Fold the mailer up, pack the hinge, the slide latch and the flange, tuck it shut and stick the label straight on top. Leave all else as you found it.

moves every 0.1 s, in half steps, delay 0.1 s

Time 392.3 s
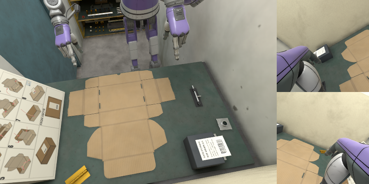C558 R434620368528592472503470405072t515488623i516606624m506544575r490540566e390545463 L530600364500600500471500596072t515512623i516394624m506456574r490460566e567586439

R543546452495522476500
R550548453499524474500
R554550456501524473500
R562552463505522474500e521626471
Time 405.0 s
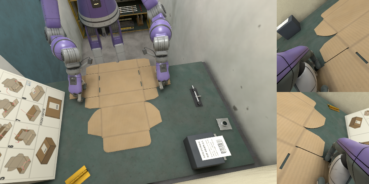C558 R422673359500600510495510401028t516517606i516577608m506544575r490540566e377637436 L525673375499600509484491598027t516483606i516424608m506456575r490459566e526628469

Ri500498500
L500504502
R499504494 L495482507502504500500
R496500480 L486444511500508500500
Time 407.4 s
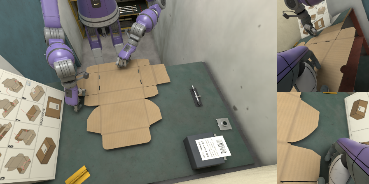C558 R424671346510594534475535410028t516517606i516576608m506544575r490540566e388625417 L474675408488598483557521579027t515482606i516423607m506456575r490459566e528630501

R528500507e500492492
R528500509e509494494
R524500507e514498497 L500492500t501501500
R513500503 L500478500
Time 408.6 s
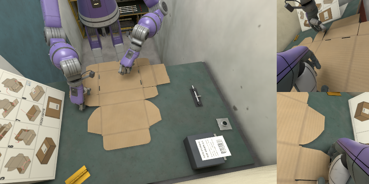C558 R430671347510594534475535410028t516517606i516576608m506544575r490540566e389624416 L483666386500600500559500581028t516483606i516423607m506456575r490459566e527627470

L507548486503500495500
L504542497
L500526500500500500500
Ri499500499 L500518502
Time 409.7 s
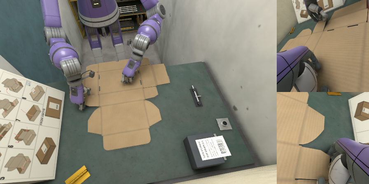C558 R430671348510593534475536410028t516517606i516577607m506544575r490540566e389624416 L485673382502600502559497581027t516483606i516425606m506456575r490459566e525628468

Ri499499500 Li499496504
Li499495504
Ri499499501 Lt501499500
R502496498 Li499494504
R515476503e496490489
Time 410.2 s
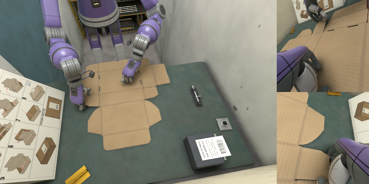C558 R430671347510594534475535410028t516517606i516576608m506544575r490540566e390624416 L485673382501600502559498581026t516482606i517426606m506456575r490459566e525628468

R530456508498500502500e499486484 Li498493505
R545446509496498503500i500500499e506482480
R551452510496494501500e510480480 Lt499500500i498492505
R560462512496484499500e512476479 Lt499501500
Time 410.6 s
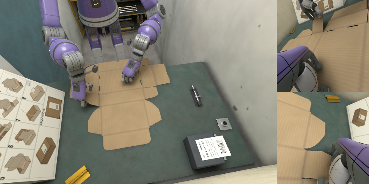C558 R437661349508594532475533409029t516517606i516578608m506544574r490540566e390621412 L485673382501600502559498581026t516482606i516426606m506456575r490459566e525628468

R564476513496476501500i500498499e512476479 Li498491505
R557490511496470501500e511484485 Lt500501500
R551504510494466501500e511496494 Li498490505
R545514509492464500500e509504502
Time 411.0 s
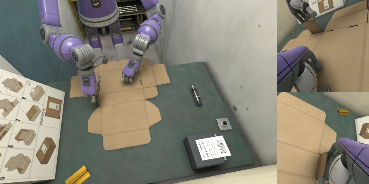C558 R448659351501596529494529405028t516517606i516577607m506544575r490540566e392618409 L485673382501600502559498581026t516482606i516426607m506456575r490459566e525628468

R540524508489464498500e506506507 Li498489505
R532532506491466498500
R526538507491466498500 Li498488505
R518546509491464498500
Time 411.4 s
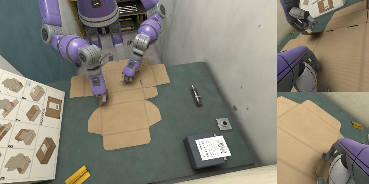C558 R455665353495597523518523404028t516517606i516576607m506544575r490540566e393619411 L485673382501600501559498581027t516483606i516425607m506456575r490459566e525628468

R509546506491468498500
R501532504495478497500 Li498488506
R500512500498492498500
Ri499501501 Li497487506
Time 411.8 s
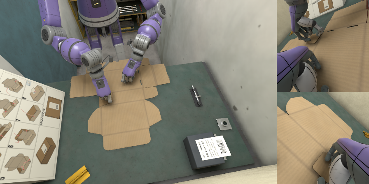C558 R456670354494598517533518407028t516517606i516576607m506544575r490540566e390621412 L485673382501600501559498581027t516483606i516425607m506456575r490459566e525628469

hold
Ri499501502
hold
R502500502 L502514502505498497500i497486505
R507470513502498500500 L516484501505492497500
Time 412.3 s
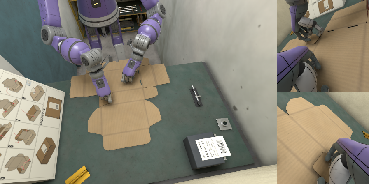C558 R456670354494598517533518407028t516517606i516576608m506544575r490540566e390621413 L485673382501600502559498581027t516483606i516424608m506456575r490459566e525628469

R512440530500496498500 L530454498507486496500
R508442551493486495500 L539450490510476498500i499493501
R501474573488478492500 L540468488510468500500i501508497
R493498587485472489500i500500499 L540488486510462500500i502512496
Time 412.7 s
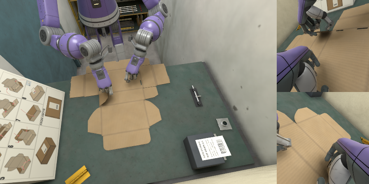C558 R458661363496599512542512410028t516517606i516577609m506544575r490540566e385624415 L492665381501600507546493589033t516483606i514413611m506456575r490459566e528626467

R493506587485472487500 L538494484510460500500i502510496
R493510587485470489500e433520540 L539496480512460500500i501505498
R495512585487470488500 L539496480512460500500
R493512585487470488500 L537498480510462500500
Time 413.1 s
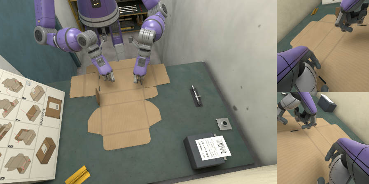C558 R458662380503600500560498420028t516517606i516577608m506544575r490540566e371628424 L499664377498599515519486597028t516483606i516423608m506456575r490459566e526625464

R493512587487470488500 L537498480510462500500
R493510585485470487500 L537496480510462500500
R493516585485472487500 L536496478510462500500
R493532575488476490500 L538496478510462498500
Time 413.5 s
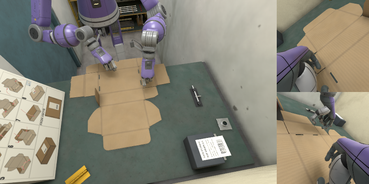C558 R457664397512599491574485435028t516517606i516577608m506544575r490540566e360630434 L507663373492597521493479597028t516483606i516424608m506456575r490459566e525624459

R494546562490480492500 L538498478510462500500
R495536534495488495500 L538498478510462500500
L538498476510462500500
L538496474510460500500
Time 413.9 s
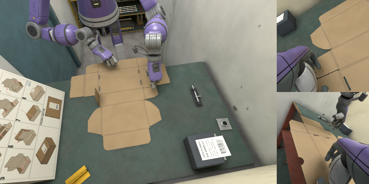C558 R456670406517598487580479443028t516517606i516577608m506544575r490540566e354631440 L514662369486596525467472590028t516483606i516424608m506456575r490459566e522621452

L540498474510460500500
L538508474510462498500
R500502500 L536524476510466498500
R500506500 L523544483506476499500
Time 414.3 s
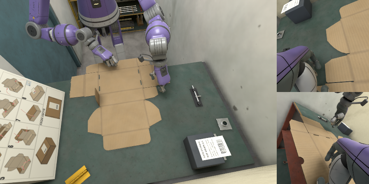C558 R456670406517598487580479443028t516517606i516577608m506544575r490540566e355631440 L522664363479594527444465575028t516483606i516424608m506456575r490459566e519617444

R500512500 L511552494502490500500
R502516500 L504540499
R502516500 L500516500
R500516500
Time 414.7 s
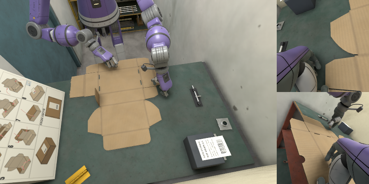C558 R456673405517598488580479443028t516517606i516577608m506544575r490540566e355631441 L523671362477593527441464572028t516483606i516424608m506456575r490459566e517617442

R498516500 L496502501
R498512502t501500500 L487500498
L477500499
R500502500t501499500 L471500496
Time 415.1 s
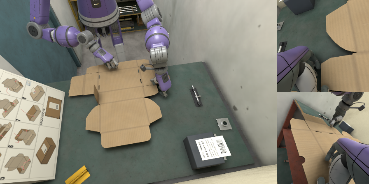C558 R456675406517598488580479443028t516518606i516577608m506544575r490540566e355632442 L521671362477594527441465573028t516483606i516424608m506456575r490459566e516617442

R500498498 L473500497
R500484498 L481500498
R501468494
R505452466501498504500e507482454
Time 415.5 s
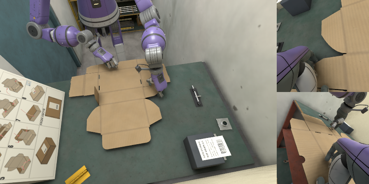C558 R456672405517598488579479443028t517517606i516577608m506544575r490540566e355631441 L517671362478594527441465573028t516483606i516423608m506456575r490459566e514618442

R509450433504496507500e519470425 L500500500
R511466404509494514500
R511488396514492520500t499500500
R510500390515492522500
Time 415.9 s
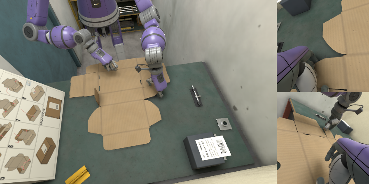C558 R457665389508599494583490445028t517517606i516577608m506544575r490540566e361624424 L517671362478594527441465573028t516483606i516423608m506456575r490459566e514618442

R511506394515492522500
R507530425511494516500 Li500500499
R503550454506496509500
R499554484501498504500
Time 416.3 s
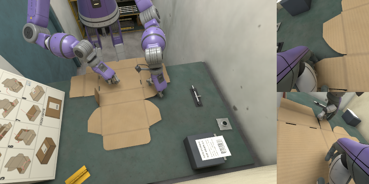C558 R458671372497600502586504449028t516517606i516577608m506544575r490540566e371620414 L517671362478594527441465573028t516483606i516424607m506456575r490459566e514618442

R499540496
R498526502
Li500501500
Ri499502502
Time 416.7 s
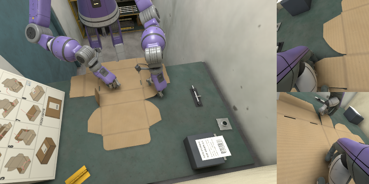C558 R459674372497600501586503449027t516517606i517575606m506544575r490540566e372620414 L517671362478594527441465573028t516483606i516423607m506456575r490459566e514618442

Rt501500500i500502503
Ri499503503
Li500501501
Ri499503504 L501498496
L503498495
Ri499504504 Li500501500
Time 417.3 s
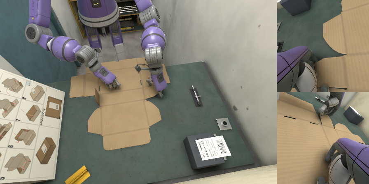C558 R459673371497600501586503449027t516518606i517575606m506544575r490540566e372620414 L517671362478594527441465573028t516483606i516424608m506456575r490459566e514618442

Ri499504505
Ri499505505
Li500500499
Ri499506505 L493484495
Ri498507505 L478460494498500498500
L462444492497502496500
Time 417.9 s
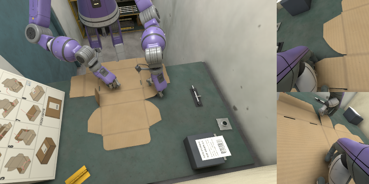C558 R459673371498600501586502449027t516518606i517574606m506544575r490540566e371620414 L516669362478594527441465573028t516483606i516424608m506456575r490459566e514618442

Rt501499501i498508506 L449446490497508496500
L438458488498516498500
Ri498509506 L437476490498526498500i500502499
Ri498510505 L443490491495534497500
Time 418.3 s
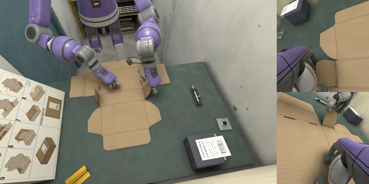C558 R459673371498600500586502449027t516517607i516574607m506544575r490540566e371620414 L506659360482595526445468577028t516483606i516423607m506457574r490459566e512618440

L449502492493538497500
Rt500499500i498511505 L460512494493538497500
L464522495493538497500
Rt500499500i498512505 L470528494491536498500i500501500
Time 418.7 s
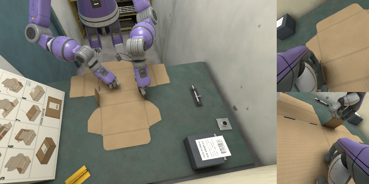C558 R459673371498600500586502449027t516517607i516574607m506544575r490540566e371620414 L496660359491596526467473590028t516483606i516424607m506456575r490459566e510620441

Rt501499500 L473534495491536498500
Ri498513505 L482540500492536500500
L489544504492538500500i500500501
Ri498514505 L497538505492530500500
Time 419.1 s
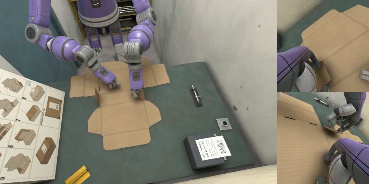C558 R459673371499600500586501449027t516518607i516575607m506544575r490540566e371620415 L492667359498598521491479597027t516483606i516424607m506456575r490459566e511622445

L500520500496514501500
hold
hold
hold
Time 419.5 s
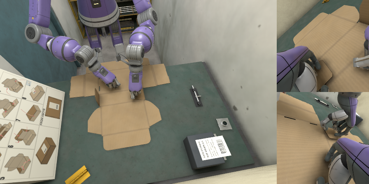C558 R459673372499600500586501449027t516518607i516575607m506544575r490540566e371620415 L491670359500598518501482598027t516483606i516425607m506456575r490459566e512623446

Rt500499500i498514505 L506464509i500499501
L515426522
L525414542500500500500i500499500e550488525
Ri498515505 L532434567
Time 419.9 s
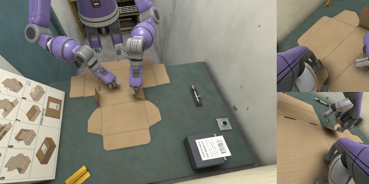C558 R458673372499600500586501449027t516518606i516575607m506544575r490540566e371620415 L493658364500598518501482598028t516483606i516424608m506456575r490459566e517622449

L528464586496502501500
L515488595488504502500
Rt500498500 L490508600474508503500
L469518596462510504500
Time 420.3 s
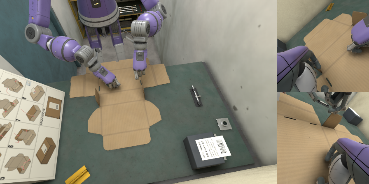C558 R458673372499600500586501449027t516518606i516576607m506544575r490540566e371620415 L496654382500600508505492600028t516483606i516423608m506456575r490459566e528626468

Ri497515505 L453524591456514505500
L449526590456514505500
R498524502 L447528590454514505500
L451526588456514505500
